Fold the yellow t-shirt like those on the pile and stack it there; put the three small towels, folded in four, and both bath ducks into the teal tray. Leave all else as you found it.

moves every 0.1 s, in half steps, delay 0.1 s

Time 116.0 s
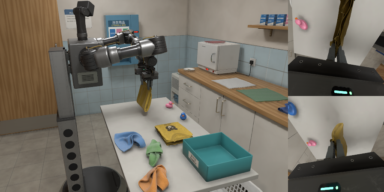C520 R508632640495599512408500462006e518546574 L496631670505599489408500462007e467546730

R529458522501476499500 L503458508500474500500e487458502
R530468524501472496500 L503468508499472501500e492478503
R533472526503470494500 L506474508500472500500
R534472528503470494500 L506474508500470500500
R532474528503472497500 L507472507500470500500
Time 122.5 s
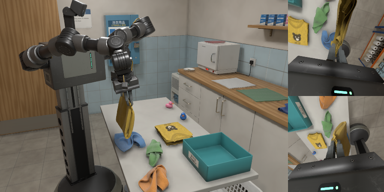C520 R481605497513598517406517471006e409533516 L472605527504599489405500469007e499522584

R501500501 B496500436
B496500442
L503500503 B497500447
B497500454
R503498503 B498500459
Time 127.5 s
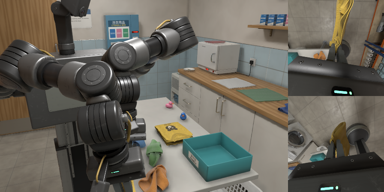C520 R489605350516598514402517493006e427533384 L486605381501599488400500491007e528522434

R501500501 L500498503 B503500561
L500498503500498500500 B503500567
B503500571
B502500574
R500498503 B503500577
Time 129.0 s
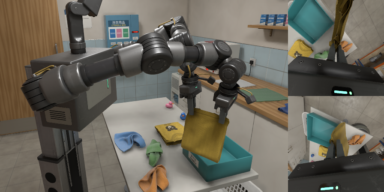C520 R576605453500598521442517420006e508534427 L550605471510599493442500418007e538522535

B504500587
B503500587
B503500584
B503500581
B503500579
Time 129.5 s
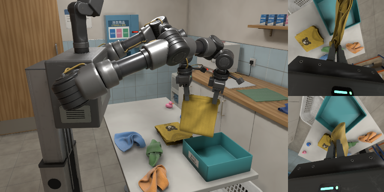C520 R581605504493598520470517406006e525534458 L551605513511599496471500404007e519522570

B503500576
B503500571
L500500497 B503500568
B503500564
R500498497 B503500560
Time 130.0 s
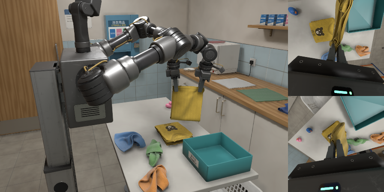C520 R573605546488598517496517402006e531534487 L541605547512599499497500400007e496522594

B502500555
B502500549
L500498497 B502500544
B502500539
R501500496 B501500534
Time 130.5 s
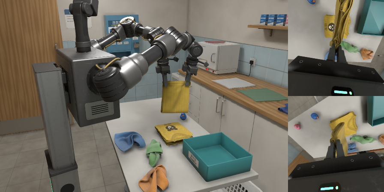C520 R560605575485598515515517403006e531534509 L529605570512599502517500401007e475522607

B501500527
L500500497 B501500521
B501500515
R503500497 L501500496 B501500510
hold
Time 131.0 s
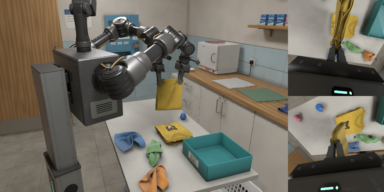C520 R552605587484598513524517405006e529533519 L522605579512599503526500403007e465522611

hold
hold
R499498499
hold
hold
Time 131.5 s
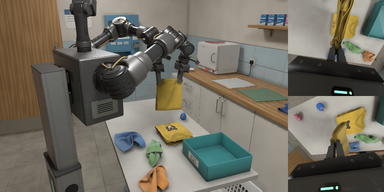C520 R552605588483598513525517405006e530533520 L521605580512599503527500404007e464522611

hold
hold
hold
hold
hold
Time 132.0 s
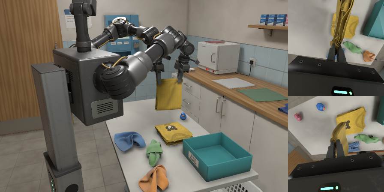C520 R552605588483598513525517405006e530533520 L521605580512599503527500404007e464522611

hold
hold
hold
hold
hold
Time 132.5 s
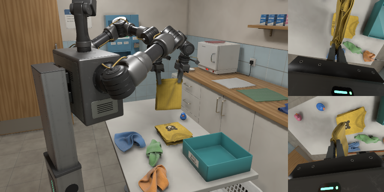C520 R552605588483598513525517405006e530533520 L521605580512599503527500404007e464522611

hold
hold
hold
hold
hold
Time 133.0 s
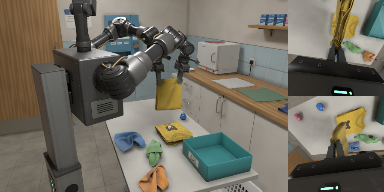C520 R552605588483598513525517405006e530533520 L521605580512599503527500404007e464522611

hold
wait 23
R499506507 L497508506
R496514516503498500500 L495516514
R492522523 L493522521500498500500
R492526526503498500500 L495524526
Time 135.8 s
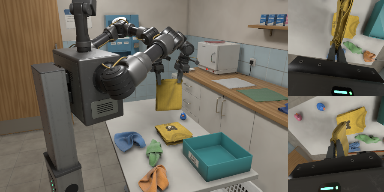C520 R552606589483598514525518405006e529535521 L521606581512599503527500404007e464523612

R492528526503500500500 L493530524500498500500
R493530524504500501500 L493532524500498500500
R493534524504498501500 L495534523
R495536523504498501500 L495536520500498500500
R496540521504498501500 L495540520500496500500
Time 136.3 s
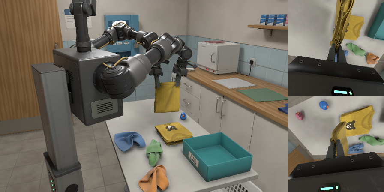C520 R550613595482597516526520406006e526542525 L520613587512599503528500404007e462528617

R495542520506498500500 L493542518
R496544516 L496546513
R497546511504498501500 L497548509
R499552507 L500552506e507528504
R501554504 L499556504500498500500
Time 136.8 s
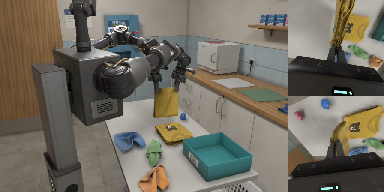C520 R549624600481596519527523407006e525551528 L519624590511599503529500404007e463536620

R500558503 L500556503
R500552503 L500552500
R501546496 L503542494501500499500
R505536486500500497500 L505534483503500500500
R512528467499500499500 L512526464
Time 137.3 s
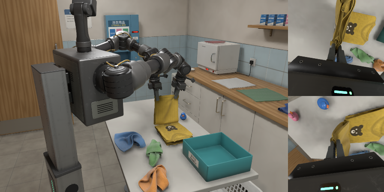C520 R549636600481596519528524407006e525560529 L519637591511599504530500404007e465544621

R516522452 L516522449504498501500
R520520445497500500500 L518520445504498501500
R519520446 L518520447504500501500
R515522453 L515524456503500500500
R512524459 L512526462503500500500e532514461
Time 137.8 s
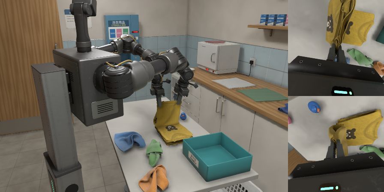C520 R553643590482597518527523407006e536558521 L522643580510599507530503405007e474548612

R511526463499500499500 L511526466
R512526464 L511526466503500500500
R511526469 L509526467
R509526470 L509526470
R510526473497500500500 L510524473501500501500
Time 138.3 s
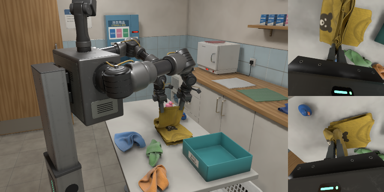C520 R555649581482597517528522406006e544558513 L525649572510599509530505405007e480553604

R508524477 L508524477
R508522480 L507520479
R507518482 L505518483503498500500
R503512489 L503512489
hold
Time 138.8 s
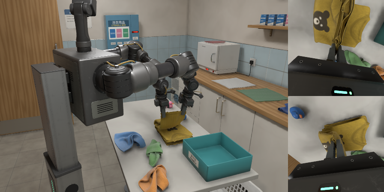C520 R558655576482597516527521406006e548561509 L527655566510599510530507405007e484557598

hold
hold
hold
hold
hold
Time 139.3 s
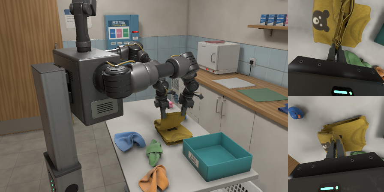C520 R558655575482597516527521406006e548561509 L527655566510599511530507405007e484558598

hold
hold
hold
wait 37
R503504494 L503504494
R504510490 L505510489
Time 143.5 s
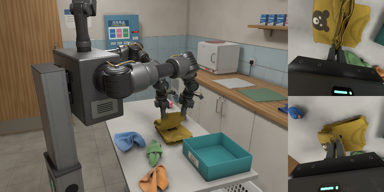C520 R558655575482597516527521406006e548561509 L527655566510599511530507405007e484558598

R507516484 L505516483
R507518482 L507518482
R508518480 L507520482
R508520480 L508522480501500501500
R508522480 L508524480
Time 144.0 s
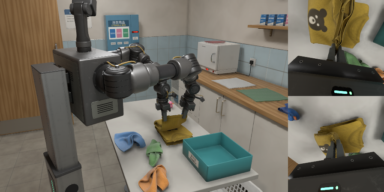C520 R559659572482597516527521406006e550563506 L529659562510599511530507405007e486561594

R507526479 L508524477503500500500e508534477
R508526477 L507526479
R510526479 L507526479503500500500
R508526480 L508526480
R507526482 L507526482503500500500
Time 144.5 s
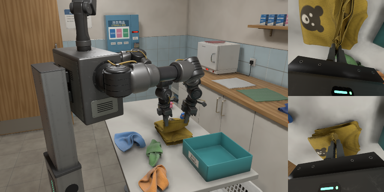C520 R561664567482597516527521406006e553566503 L531664558509599512530509405007e489568588

R505524483 L505524483504500501500
R505522486 L505522486
R505520489 L504518487503498500500
R504516490 L503516491
R503510494 L503510494e501516493
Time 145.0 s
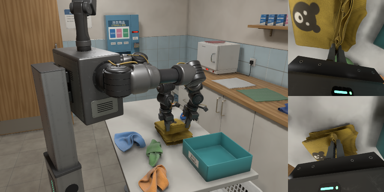C520 R563671563482597516527521406006e554570500 L532671554508599515530512405007e490572582

hold
hold
hold
hold
R500500494496498499510 L500502494497500500505
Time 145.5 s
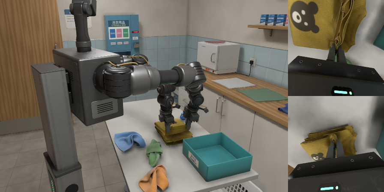C520 R563672562482597516527521406006e554571500 L533672553509598515530512405007e491574581

R503500489491498497517 L503502489493500499516
R504502487490498496500 L504502484491502497500
R504502487489500497522 L504502487491502497527e496514510
R504500487489500497500e489506514 L504500487491500497500e493514513
R504500484487500496512e489510514 L504500487491500497512
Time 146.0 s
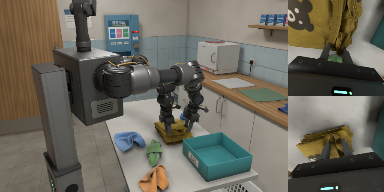C520 R564672559484598509528514405034e553570502 L533672550510599510530506405034e490575582

R504502484489498495500e492510514 L505502486491500497500
R505502486489498495500e488506516 L505502483491500497500
R507500482487500496500e486504514 L505500480491500497500
R505500477487500496500e489506514 L505498477490502496500e497514509
R507500473487500496500e493506510 L508498474490502496500e496520507
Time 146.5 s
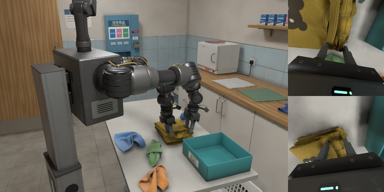C520 R565672555488599499529503404046e550572506 L535673546512599503530499405046e489578584

R508500472487498496500e492506511 L508498474489500497500e494524509
R510500473484498496500e486506512 L510500473489500497500e493518502
R508498474484498496500e483506514 L508500474490500496500
R508500474486500495500e487506513 L510500473490500496500
R507496476487500496500 L507496476491500497500e496514501
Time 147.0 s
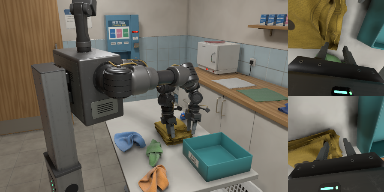C520 R567672549491599488530491405046e548574508 L537672540515599494529490405046e488582585

R505486486 L504486484
R501474499 L497476497
R499462510503500500500 L494464509503500500500
R496458516504500501500 L492458514504500501500
R496454521507500501500 L489456520506500503500
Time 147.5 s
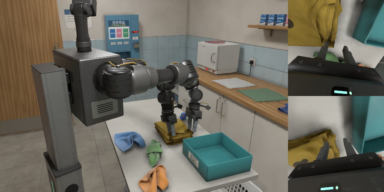C520 R568668547492598484530487406046e547571509 L537668538516598491529487405046e488581587

R496454524509500503500 L489454523509500503500
R496454530509500503500 L489454528509500503500
R492458534510500504500 L488456533510500504500e500458511
R491462538509502503500 L485462536510500504500e499452513
R489466537509502503500 L485466536509500503500e499446513
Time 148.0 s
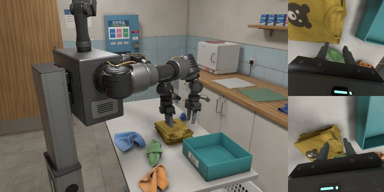C520 R567656555490599492530495405046e548564508 L534656545513599499529495404046e488573590

R491472535506500503500 L486472534507498501500e497456514
R492476531506500503500 L488476530506498503500
R495486520 L492488517
hold
R500500500 L500500500
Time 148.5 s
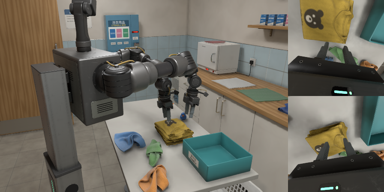C520 R565651562488599496530500404046e546561512 L531651551512599503530500405046e487564593

hold
hold
B495500500
B483500500
B468500500
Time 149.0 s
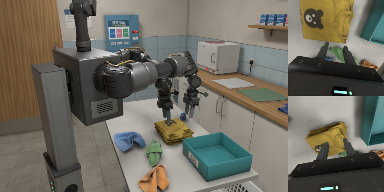C520 R565651561488599496530500404046e545561511 L531651551512599503530500405046e486564593

B460500500
B462500500
B474500500
hold
hold
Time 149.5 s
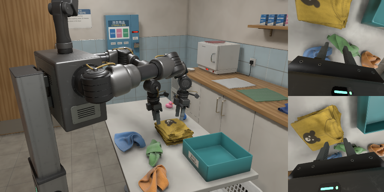C520 R548649550489599497530500404046e532561502 L515649540513599504530500405046e473564583

hold
hold
hold
hold
hold
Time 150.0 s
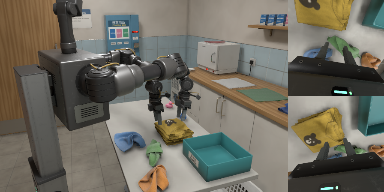C520 R550651551488599496530500404046e531561502 L517651541512599503530500405046e472564583

hold
hold
hold
hold
R487496487501506499500 L487496504500506500500
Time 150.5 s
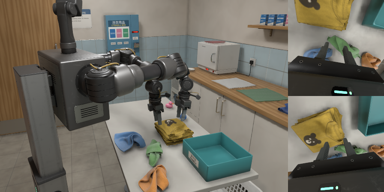C520 R551651552488599496530500404046e531561502 L517651541512599503530500405046e472564583

R480498480500514497500 L482498516500514500500
R477500475500520497500 L478500526501520501500
R473500474499524499497 L474500527500524503497e484482534
R467498468500526497500 L468500527500526503500e481480534
R460498467500528497500 L462498527500528503500
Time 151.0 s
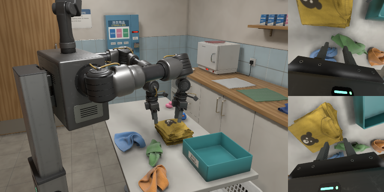C520 R546651547490599497518499402046e538559494 L513651545511599503519500402046e470563588

R456498465500530497500 L458500529500528503500
R454498467500532497500 L458498532500530503500
R451500467500532497500e523500461 L458500532500532503500
R446500467500534497500e515494470 L454500530501536504500
R443498467500536497497e512492476 L451500528501536504497
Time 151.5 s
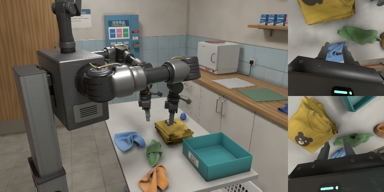C520 R534651539493600500490499400043e545560483 L503651553509600500491501400043e464560598

R439498468500536497500e508500483 L448498528500536503500
R435500473500538497500e503492494 L447498526500536503500
R430502474500538497500e499488504 L447502523500538503500
R429502478501538496500 L447504521503538503500
R425506480501538496500 L444508518504538501500
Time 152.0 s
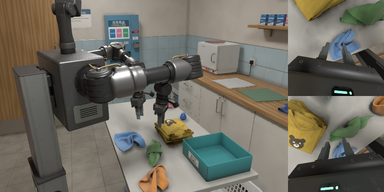C520 R521651532496600502463501407040e546558480 L491651559507600498463501407040e456559607

R421516481499538496500e484514534 L441514515506538500500
R418516484499538496496e470498551 L442514514506538500497
R418522487499538496500e467500557 L442520514504538501500
R415524490500538497500e463512559 L441524512503538500496
R418530490500538497500 L441528509503536500500
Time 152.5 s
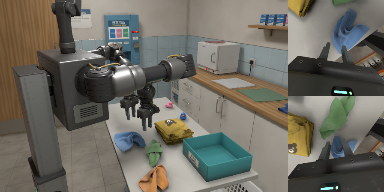C520 R500654528501600503433503426036e541559489 L476654563506600500433504426036e451559613

R421532490501536496500e447526566 L442532508506534500500
R425532491501534496500e443526564 L444532506506534500500
R426532493500532497497e440530562 L444534506504532501500
R432532495500532497500e446534553 L448532508503530500497
R436534494500530497500 L449534506503528500500
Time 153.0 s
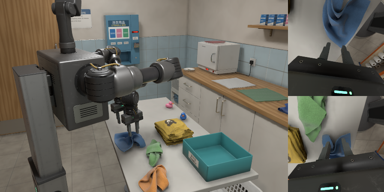C520 R481662526505600503415506448036e529565504 L462662565507600501415506448033e446566617

R445536497500526497500 L453536505503526500500
R448542497500524500500 L455542503501524501500
R455544498500522500500 L460546503501522501500e479542510
R462542499501518501500 L465544505501520501500
R475526500501510501500 L477530503
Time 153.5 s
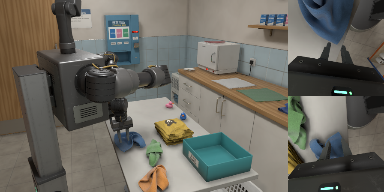C520 R468672526507600501406507467033e517576513 L452672566507600502406507467033e441576620

R490512499
hold
hold
hold
R501506501500500500503 L503506500500500500503
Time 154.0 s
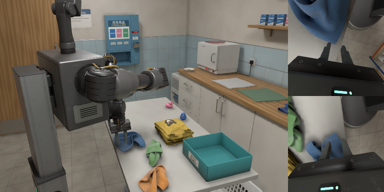C520 R466674525506600502405507470033e515579514 L450675567506600502405507470033e439579621

R503514500501500499504 L506512503501500499504
R506520500 L507520504
R506524500 L507522504
R506526500 L506526503500502500500
R503528500 L506528503
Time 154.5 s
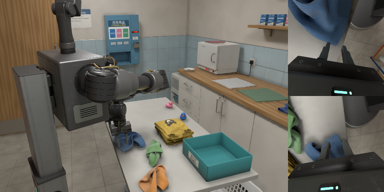C520 R467678526507600502405507470037e515582513 L451678567507600502405507470037e439582620

R500528500500502500500 L503530500
R500530500500502500503 L500530500500500500503
R500530500 L500528500
R500528500 L500526500
R500522500 L500522500
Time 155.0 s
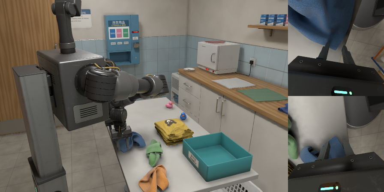C520 R467686526507600502405507471040e515588512 L451686568507600502405507471040e437588620

R500518500 L500518500
R503510500 L501510501
R506504500500500500494 L504508501500500500493
R507504501 L506508503
R510504501500500500488 L509506503499498501488
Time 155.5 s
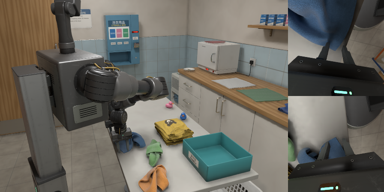C520 R467688526507600502405507471037e515590511 L452688568508600502405508471036e435590620

R511504503 L506506503
R509504503500500500494 L504506501500500503493
R509504503 L506506503
R507504501500500500494 L506506503499500501495
R509504503 L509506503499500501500
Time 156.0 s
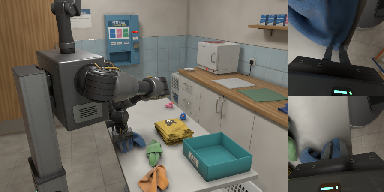C520 R469688526507600503405508471017e516590510 L454687568508600502405508471018e436589620

R509504503499500501495 L507506504499500501492
R510504504e503494500 L509506503
R509504503 L509508503
hold
L504508501500500500494
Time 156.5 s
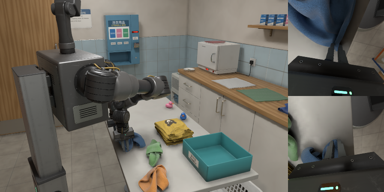C520 R471688527507600502405507471011e517589510 L455687569507600502405507471012e436589620

L504508501500500500494
R504504501500500500497 L501508501
R503504500500500500504
hold
R503504500 L501508501501500501506
R503504500500500500509
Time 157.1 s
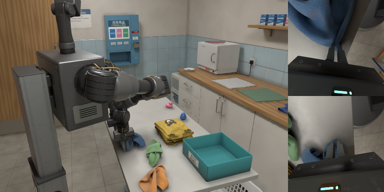C520 R471688527507600503405507471008e517589510 L455687569507600502405508471010e436589620

R503504500500500500490 L501508501500500500490
hold
hold
L500508500
hold
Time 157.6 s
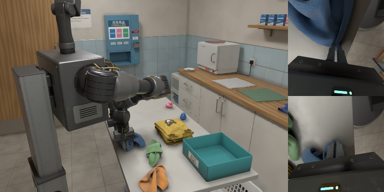C520 R471688527507600503405508471005e517589510 L455687569508600502405508471009e436589620

hold
R506490500499498501500 L504494501500498503500
R511476503 L509480503e517474497
R518462504500496500500 L513464504501496501500
R520454503 L514456503501496501500
R521446504501496501500 L516448501501496501500
R521444504501496501500 L517444503501496501500
